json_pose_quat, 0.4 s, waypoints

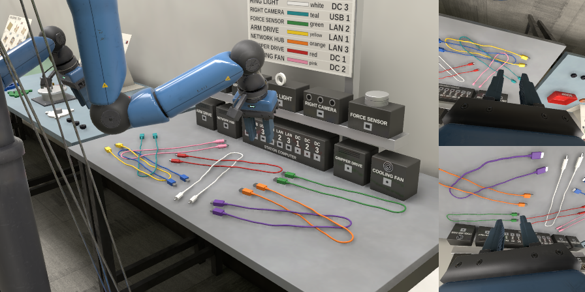R 373 -399 207, 33 10 -94, -28 96 0, 34. L 304 224 207, 34 -5 -94, 13 99 0, 34. Base. Camera -560 -1096 654, 69 62 -38, 65 -76 -5
{"right": {"position": [0.373, -0.399, 0.207], "rotation": [0.172, -0.140, 0.975, 0.026], "gripper": 0.034}, "left": {"position": [0.304, 0.224, 0.207], "rotation": [0.174, 0.066, 0.982, -0.013], "gripper": 0.034}, "base": [0.000, 0.000, 0.000]}

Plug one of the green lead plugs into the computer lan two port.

{"right": {"position": [0.372, -0.399, 0.207]}, "base": [0.013, -0.023, -0.029]}
